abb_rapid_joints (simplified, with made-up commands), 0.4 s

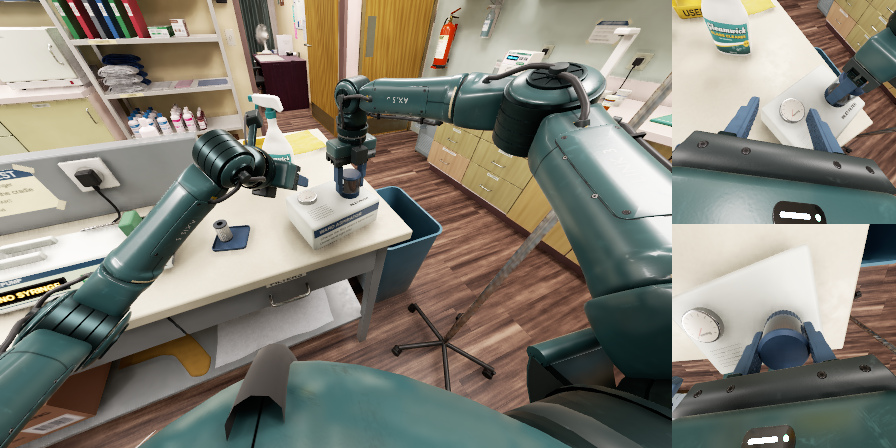R joints 106 23 -112 62 -69 83 19, 589 -174 113, 0 0 -100, 27 -96 0, 54. L joints 58 13 -48 103 -149 81 30, 568 -21 163, 68 -39 -62, -51 -86 -1, 66. Torso joints 363. Base. Camera 110 -19 437, 71 -18 -68, -24 -97 0
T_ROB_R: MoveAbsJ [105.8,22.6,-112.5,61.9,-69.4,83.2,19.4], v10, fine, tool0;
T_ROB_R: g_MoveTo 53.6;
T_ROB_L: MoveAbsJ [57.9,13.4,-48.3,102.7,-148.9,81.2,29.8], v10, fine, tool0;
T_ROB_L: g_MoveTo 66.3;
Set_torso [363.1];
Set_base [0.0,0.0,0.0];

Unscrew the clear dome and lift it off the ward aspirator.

T_ROB_R: MoveAbsJ [103.6,24.2,-107.6,62.8,-73.5,84.7,-33.8], v50, fine, tool0;
T_ROB_R: g_MoveTo 48.1;
T_ROB_L: MoveAbsJ [57.9,13.4,-48.4,102.7,-149.0,81.2,29.9], v10, fine, tool0;
